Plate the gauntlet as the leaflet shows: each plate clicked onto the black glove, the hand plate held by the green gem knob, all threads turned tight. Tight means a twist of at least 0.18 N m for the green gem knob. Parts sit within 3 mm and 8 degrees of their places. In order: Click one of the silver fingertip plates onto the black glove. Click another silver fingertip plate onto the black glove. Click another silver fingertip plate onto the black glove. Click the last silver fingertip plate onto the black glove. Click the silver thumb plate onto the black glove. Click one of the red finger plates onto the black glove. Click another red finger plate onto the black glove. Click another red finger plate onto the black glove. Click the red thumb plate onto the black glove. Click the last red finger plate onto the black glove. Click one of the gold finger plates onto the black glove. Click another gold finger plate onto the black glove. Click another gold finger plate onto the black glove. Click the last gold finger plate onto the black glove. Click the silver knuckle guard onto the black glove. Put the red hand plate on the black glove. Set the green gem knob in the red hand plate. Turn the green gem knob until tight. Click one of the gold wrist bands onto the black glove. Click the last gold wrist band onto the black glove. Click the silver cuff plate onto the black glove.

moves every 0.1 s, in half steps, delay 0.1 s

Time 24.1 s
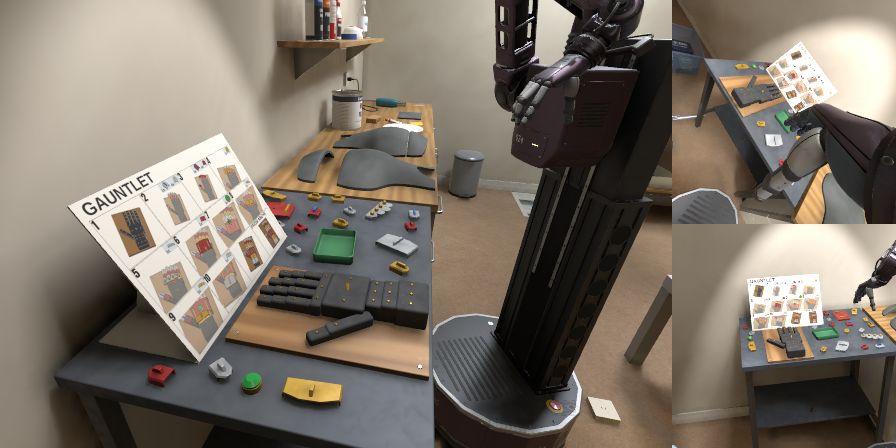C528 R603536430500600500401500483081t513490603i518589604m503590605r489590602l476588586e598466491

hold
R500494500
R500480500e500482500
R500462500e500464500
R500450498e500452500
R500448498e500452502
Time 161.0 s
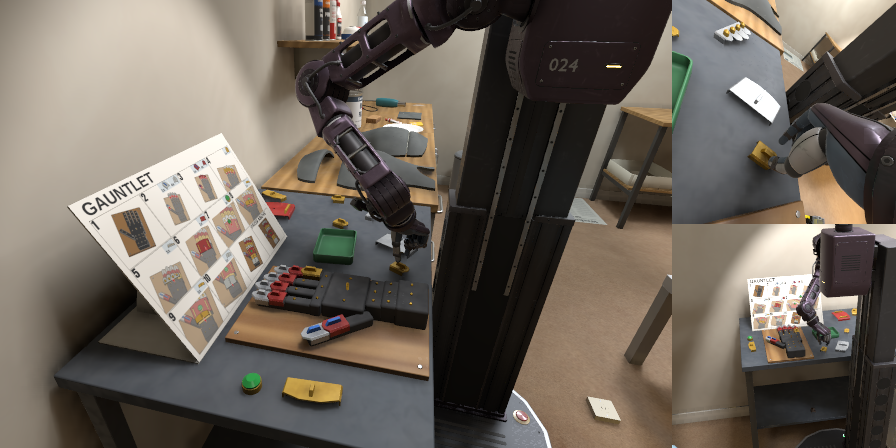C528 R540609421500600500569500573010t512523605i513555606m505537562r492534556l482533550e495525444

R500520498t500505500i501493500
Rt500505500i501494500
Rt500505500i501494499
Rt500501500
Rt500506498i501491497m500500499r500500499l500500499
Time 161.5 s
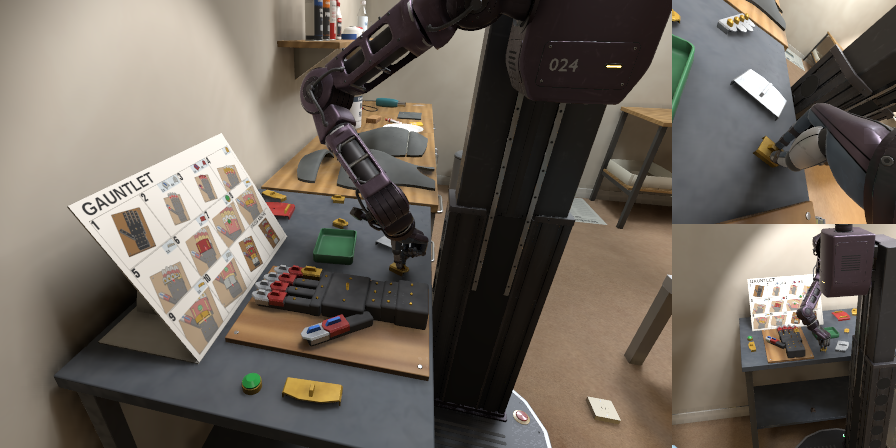C528 R540613421500600500568500573000t513530605i514546606m505537562r492534556l482533550e497528443

Rt501508497i501490497m500500497r500500497l500500498
Rt501510497i501490497
Rm500500497l501500498
R502498498m500500497r499500498l501500498
R502494498r499500498
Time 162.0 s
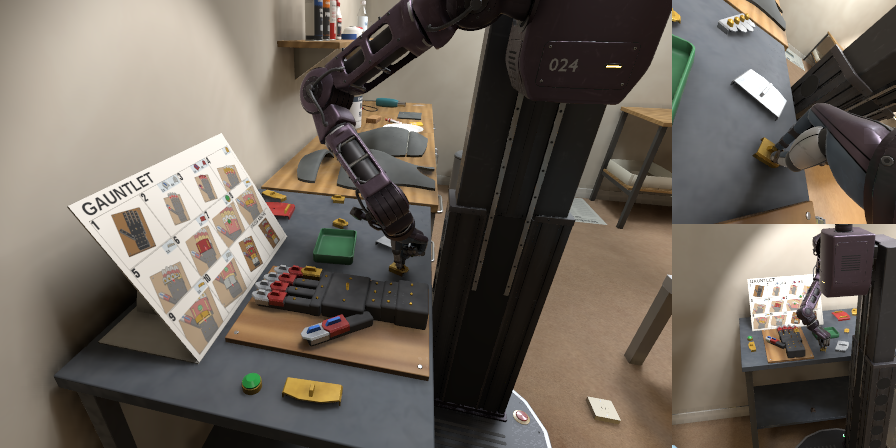C528 R540613421500600500568500573000t512530605i514543605m505537559r492534553l482533548e497528443

R502476498500502500500
R503446494500508500500i501493498m500500498r500500498l500500498
R507422487500522500500
R511412478502540498500
R516424469502558498500m500500499r500501498l500501499
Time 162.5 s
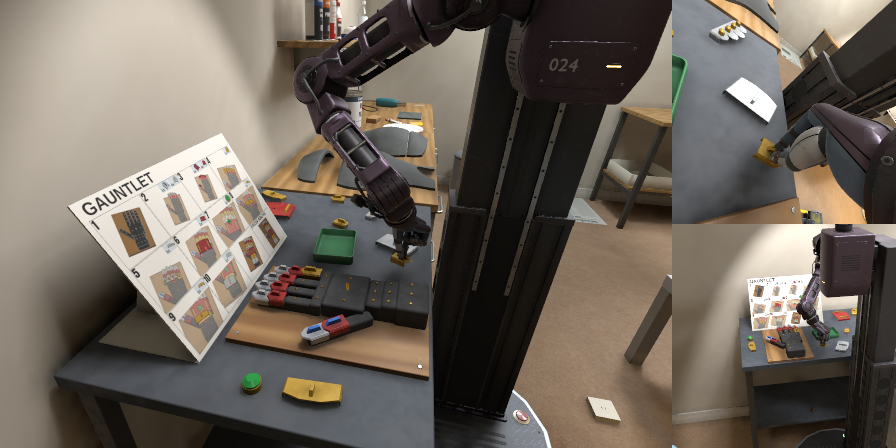C528 R540602420500600499575501566000t512530605i514544606m505537555r492534550l482533545e491518443

R519446463500568500500e476446506
R520470461500574500500e491462517
R518486463500574500500
R513496464500574500500
R505500464500574500500
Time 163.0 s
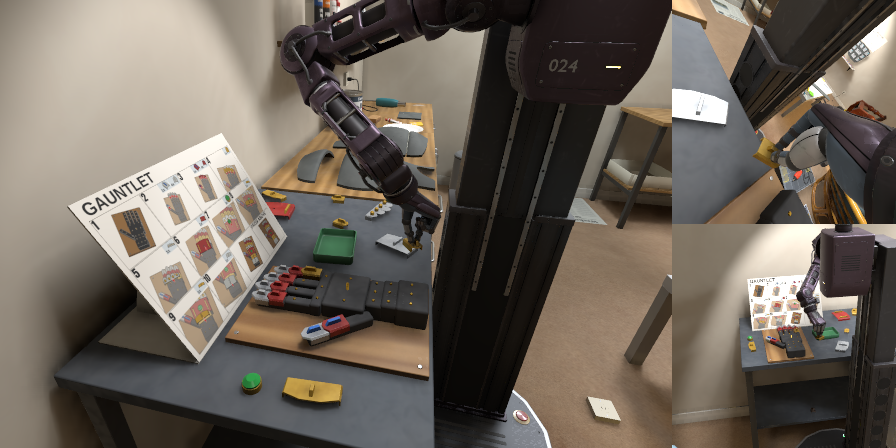C528 R544592411500600500599500515000t512530605i514544606m505537555r492535548l482534544e488510447

R492500466500574500500
R479500469500574500500e516480542
R470500476500570500500
R463500481500562500500e539492561
R459502482500554502500e587524595
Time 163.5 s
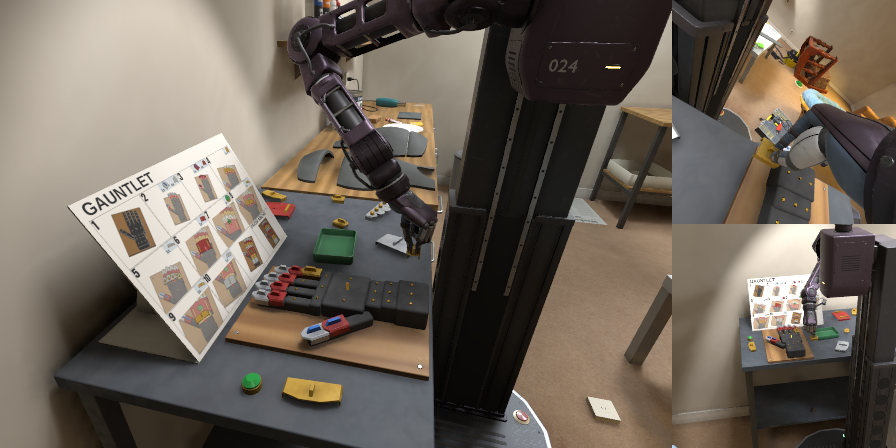C528 R541592405501600501592500460000t512530605i514544606m505537555r492535548l482534544e491506454

R448502484500558502500e627546611
R433500489500564502500e625544590
R418500492500566502500e597532556
R406502490500566502500e589540536
R400502489500564502500t502510496r500501500l500501499e590558518
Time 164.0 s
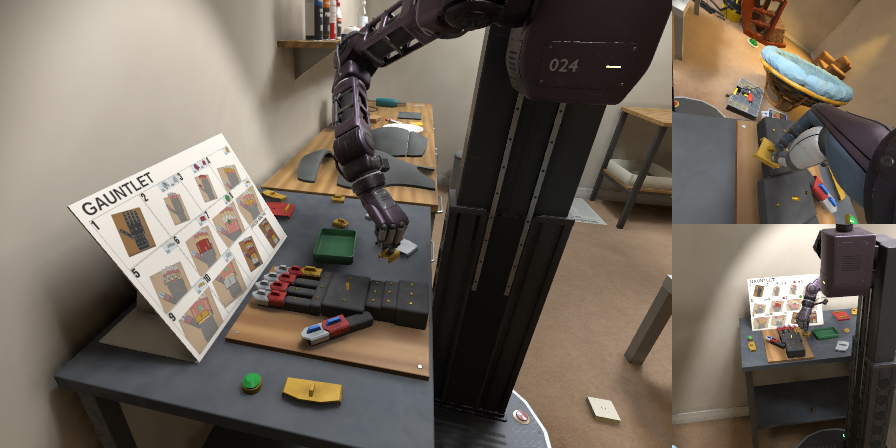C528 R524592402500600500555500417000t512530605i514544606m505537555r492535548l482534544e519515475

R396500490500564500500e589574501
R398502492500562500500e572574484
R398506492502564500500e544562474
R402518493502560502500e516550469
R406530492502556502500
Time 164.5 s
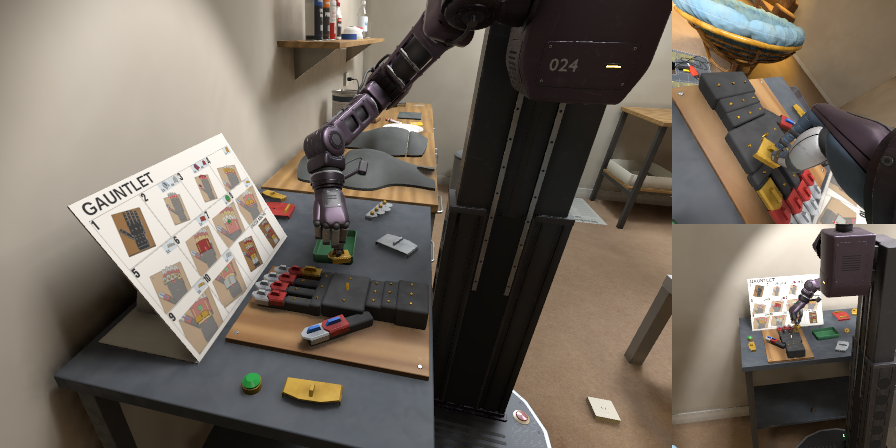C528 R498593400501600500504500400000t512530604i514544606m505537555r492536548l482535543e533530472

R430540492500542502500
R458544494500526502500
R485536495
R495522495502504500500
R499508496
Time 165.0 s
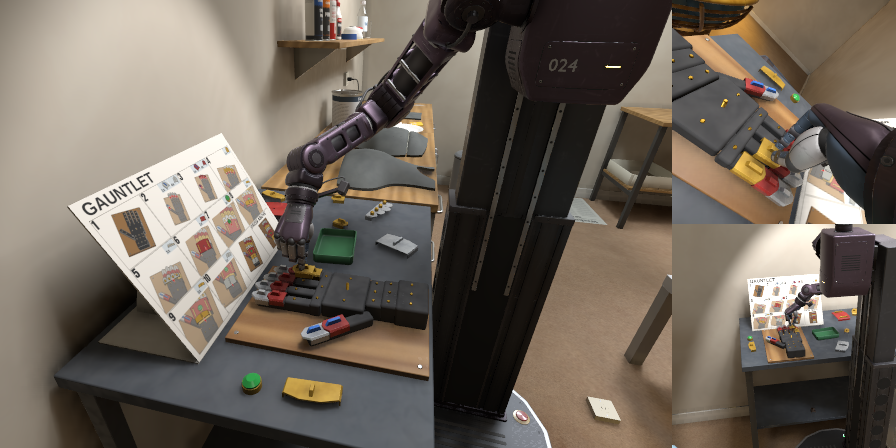C528 R485602400501600500479500402000t512530604i514544606m505537555r492536548l482535543e533537466

hold
R502500498500500502500
R503500496
hold
hold
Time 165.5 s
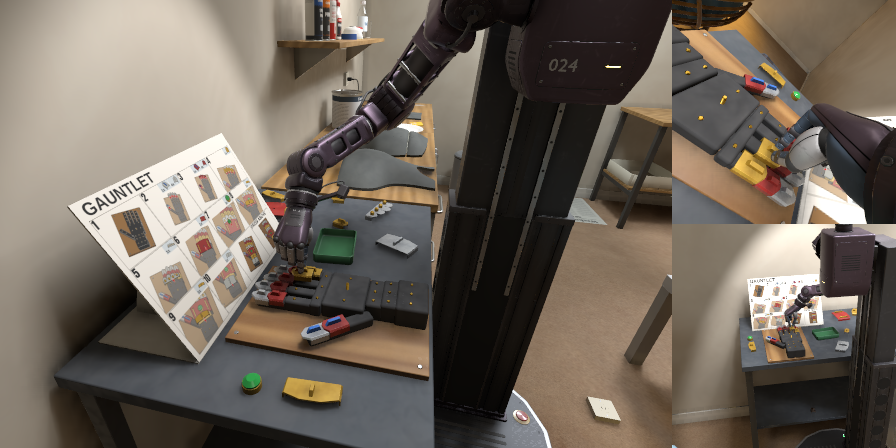C528 R485603400500600500478500402000t512530604i514544606m505537555r492536548l482535543e533537466

hold
R500500498500502500500
R501502496494510499500
R501506494492516498500
R501510494494512499500
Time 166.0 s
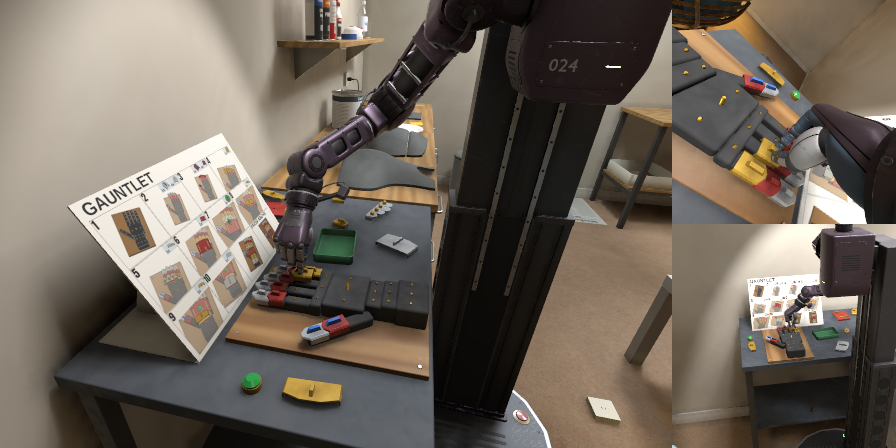C528 R485603399501600498474498403000t512530604i514544606m505537555r492536548l482535543e535538466

R501512496498504502500
R500512498
R500512498
R500512498
R500512498
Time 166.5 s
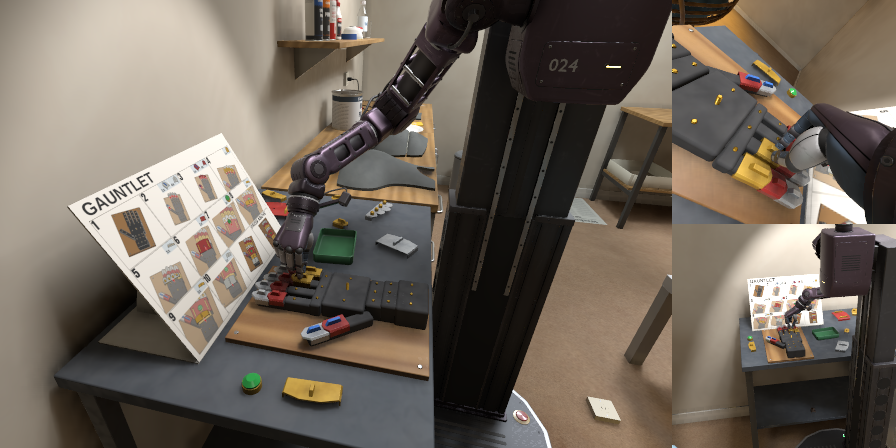C528 R485606399500600496471496404000t512530604i514544606m505537555r492536548l482535543e536539465

R502514498
R500520498
R500524498
R503528496t501509498i502490496
R499502496
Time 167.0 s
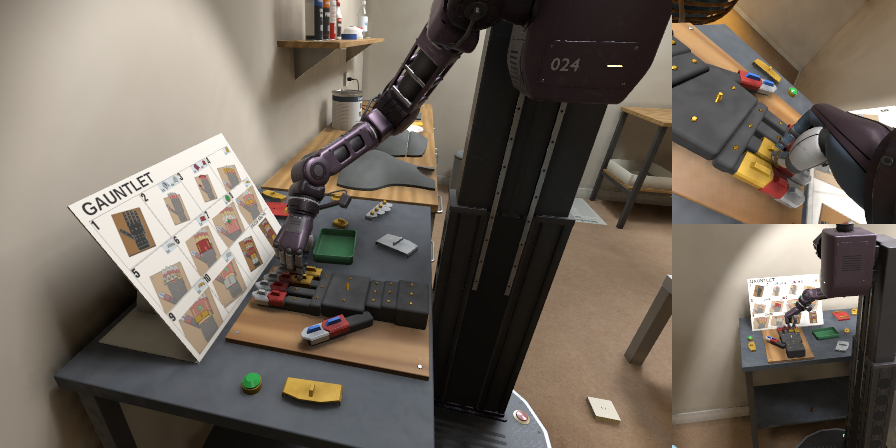C528 R485606399500600495471496404000t513530604i514544606m505537555r492536548l482535543e535540464

R500502498
hold
hold
hold
hold
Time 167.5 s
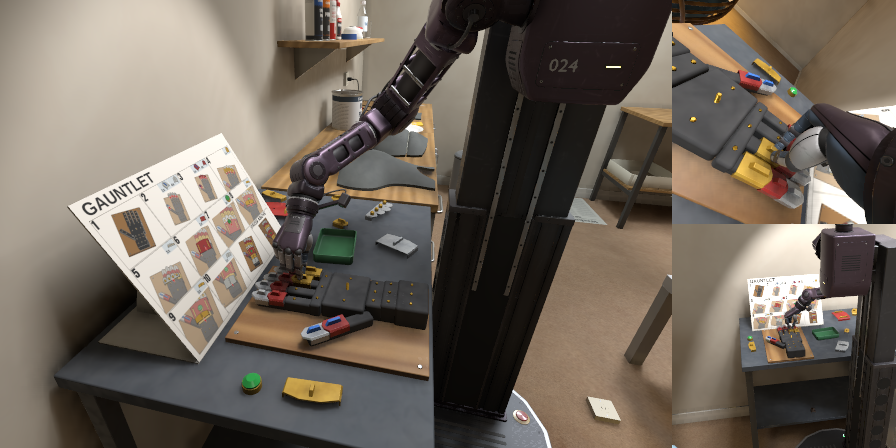C528 R485606399500600496471496404000t513530604i514544606m505537555r492536548l482535543e535539465

R503502496t500506498i500493498
R503496496t500501500i500498500
R503472496t500498500i500501500
R500446498t501497500i501503500
R502430498t501494500i500509500m500500501r500500501l500500501
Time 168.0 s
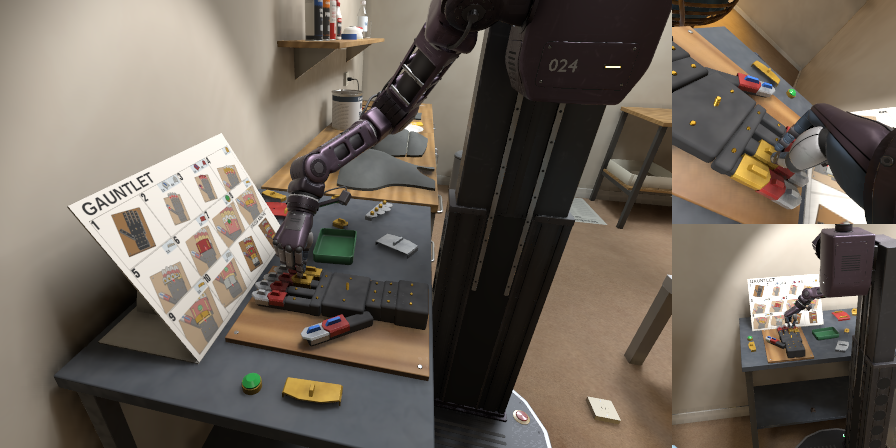C528 R485603399500600496471496404000t512529605i514543605m505537555r492536548l482535543e535539465

R502436498t500497500i499511500m500499504r500499503l500500502
R502460498m500500505l500499503
R500484498i499504500m500500505r500500503
Rm500500504r500500503l501498503
Ri499500500m500500502r500500502
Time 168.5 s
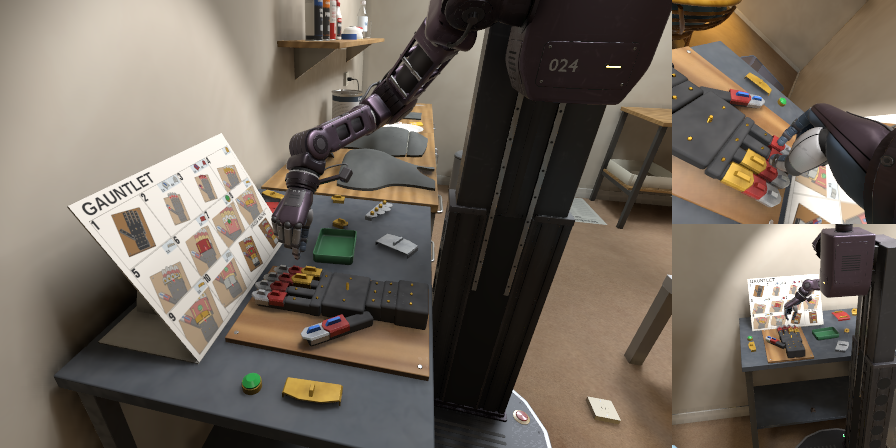C528 R485593399500600496471496404007t513525605i513554606m506537561r492535552l482533547e535534469

Rm500500501r500500502l501499502
Rm500500501r500500501 B500500497
Rl500500501 B501499489
Rr500499501 B503497477
B505495465
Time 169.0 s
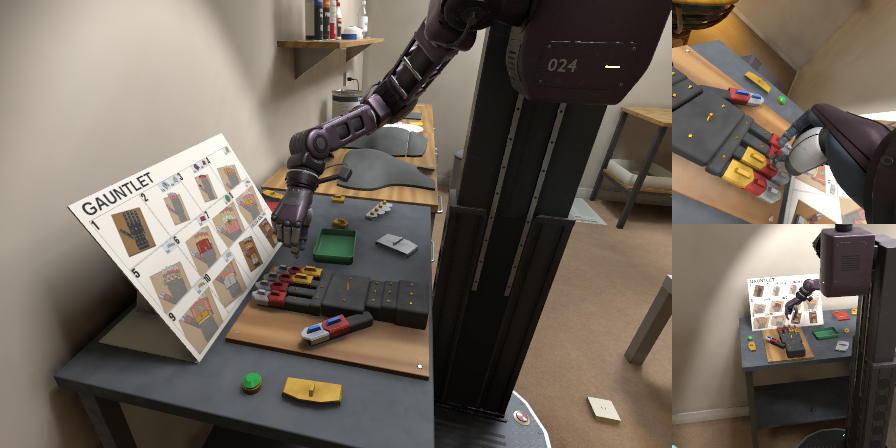C528 R484593401500600496469496405007t512525605i513553605m506536562r492535554l482532549e535534470

Rl500501501 B507493453
B508492443
B508491435
B509491428
R502498498 B510490421
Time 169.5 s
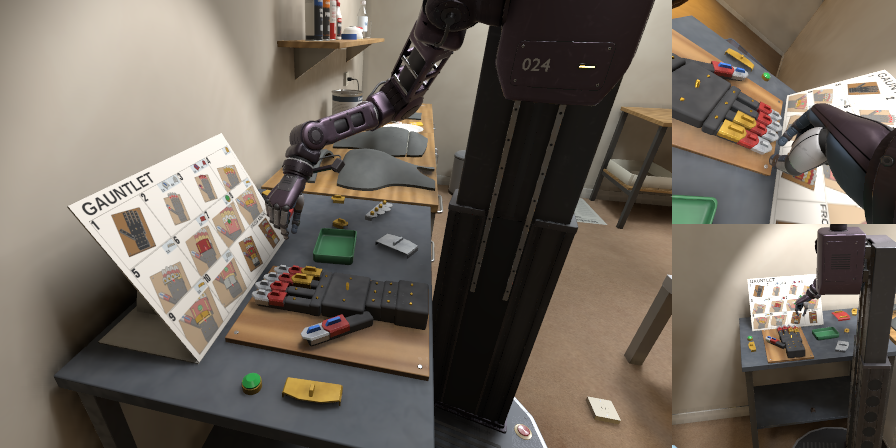C528 R478593420499600496452496412007t512525605i513553605m506536562r492534555l482533550e540534478

B510489419
B510488418
B511488417
B510489420
B510490424
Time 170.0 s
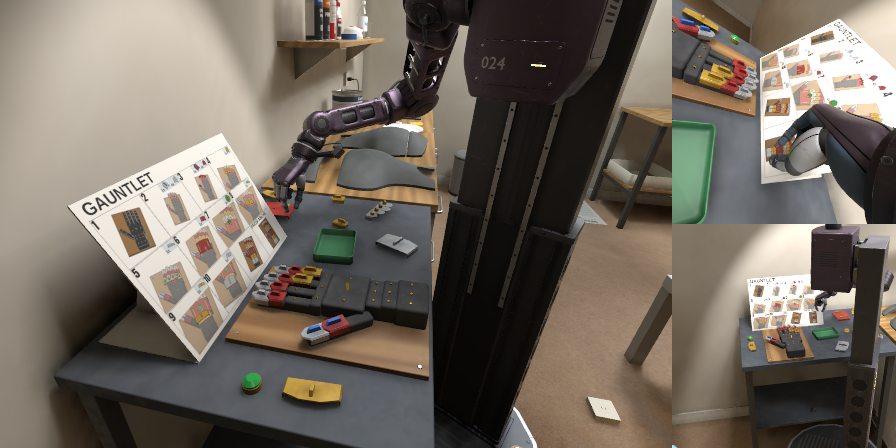C528 R476593451498600496429496430007t512525605i513553605m506536562r492534555l482533550e552534488

B509491430
B508492438
B506493449
B505494459
B504496471
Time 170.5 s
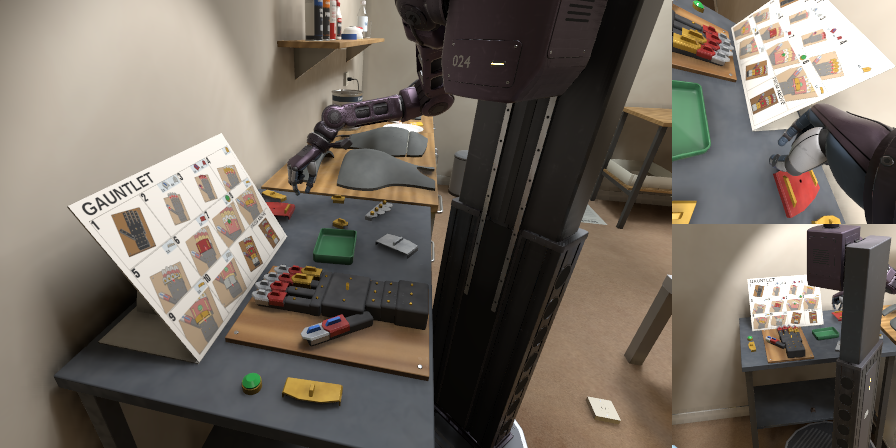C528 R481593476497600497414496449007t512525605i513553605m506536562r492534555l482533550e565534495

B503498483
hold
hold
hold
hold
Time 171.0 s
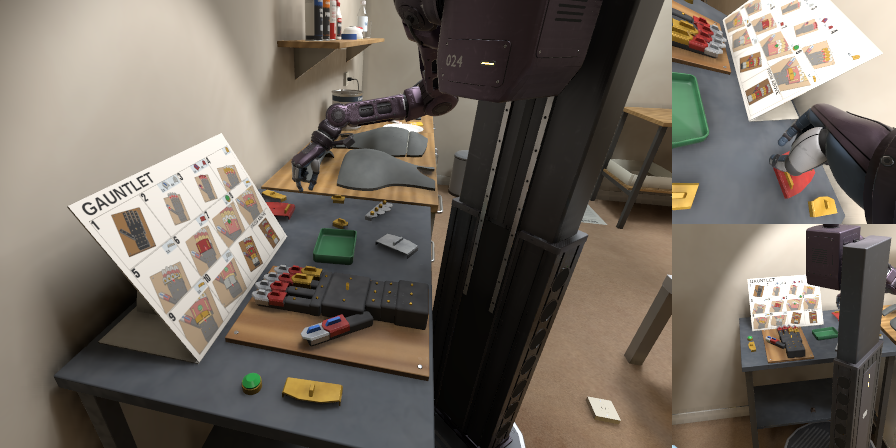C528 R482593479497600497413496451007t512525605i513553605m506536562r492534555l482533550e567534495

hold
R514500521500482498500t500497500i500503500
R530500547502464498500e492458539
R541500573502448498500e492466531
R545500580502442498500e486482520
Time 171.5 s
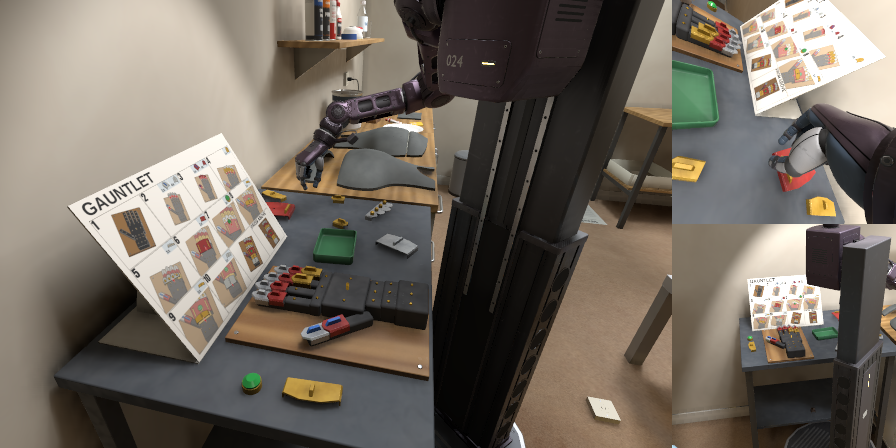C528 R487593487499600498424498435011t512523605i513556605m506537562r492534555l482533550e566529500

R547498583502438500500e478486518
R549500583502436498500e469482524
R547506583502436498500e458478528
R546520578504438499500e444466536
R541542569504444499500e432466534
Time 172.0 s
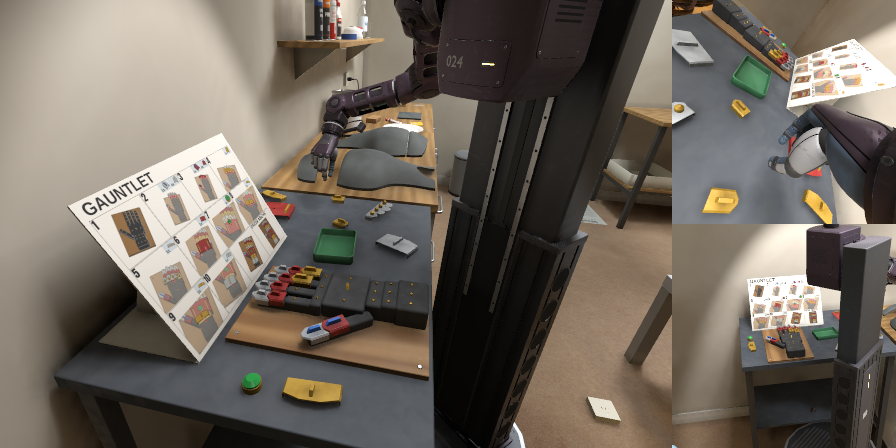C528 R497593505500600498462498407011t512522605i513556605m506537562r492534555l482533550e561526504

R536560558504456499500e424480526
R521562537502472498500e433500509
R511550518502486500500e452514497
R504532503502494500500e471514494
R502516498e484506497
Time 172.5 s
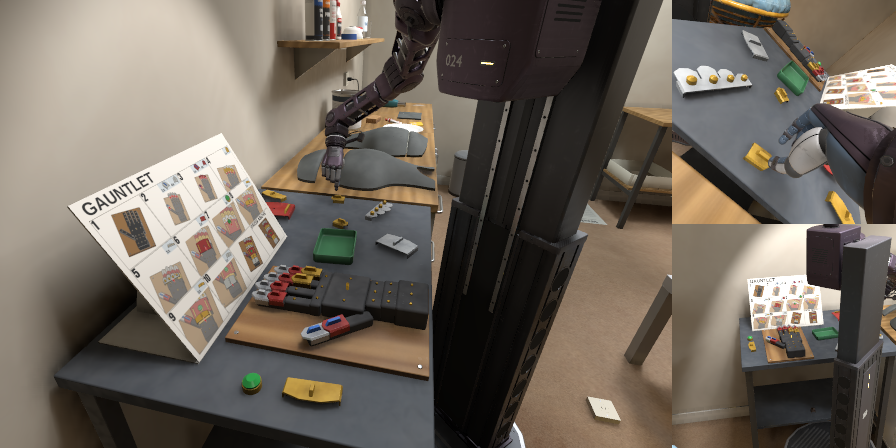C528 R503607516500600499489499401011t512522605i513556605m506537562r492534555l482533550e545523508

R500506498
hold
hold
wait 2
R500514498t500506500i500494500
R500530498
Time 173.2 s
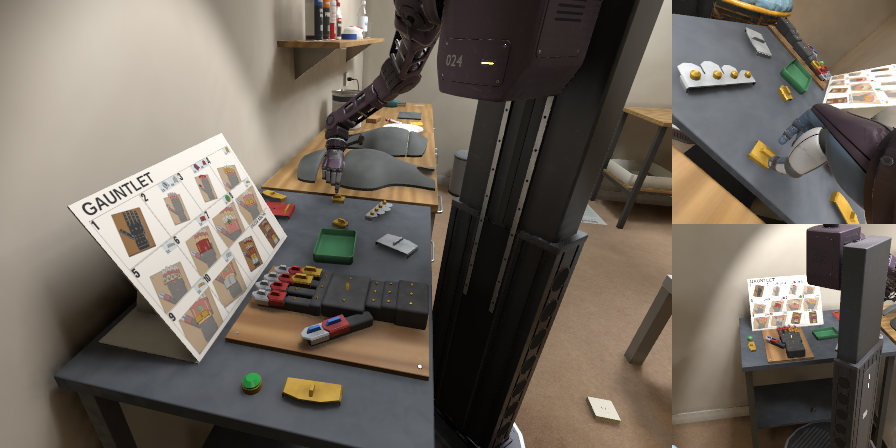C528 R503608516500600500489500401011t512522605i513556605m506537562r492534555l482533550e544523508

R499532496t500506500i500494500
R499520496502500498500t500505500i501494500
R498508498t500505500i501494500e488500500
R500502498t500505500i501494500
Rt500502499
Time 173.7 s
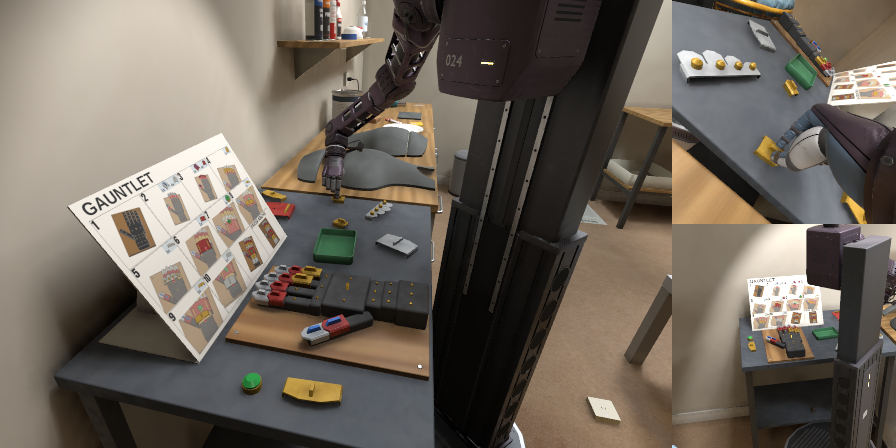C528 R503613516500600500489500401000t512530605i513548606m506537562r492534555l482533550e540527506

Rt501506497i501492496m500500498r500500499l500500499
Rt501508497i501492496m500500497r500500497l500500498
Ri501492496
Rm500500497l501500498
R500498498i501493498r500500498l501500498
